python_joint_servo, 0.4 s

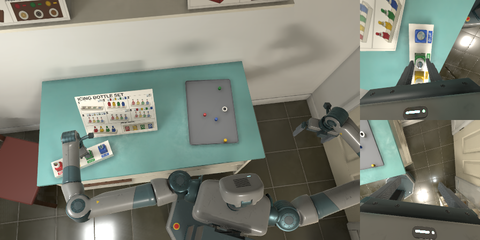R joints 115 58 -86 116 -67 106 -118, 480 -319 320, 0 0 -100, 0 -100 0, 128. L joints 80 124 -88 97 -85 83 112, 143 795 103, 0 0 -100, -65 -76 0, 41. Torso joints 648. Base. Camera -121 212 1659, 36 8 -93, 27 -96 2
right.servo_j([2.001, 1.013, -1.497, 2.018, -1.162, 1.858, -2.068])
right.gripper.move(0.128)
left.servo_j([1.388, 2.169, -1.536, 1.697, -1.486, 1.442, 1.962])
left.gripper.move(0.041)
torso.move(0.648)
base.move(0.000, 0.000, 0.000)

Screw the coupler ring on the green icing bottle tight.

left.servo_j([1.386, 2.168, -1.533, 1.697, -1.485, 1.444, 1.951])
left.gripper.move(0.026)
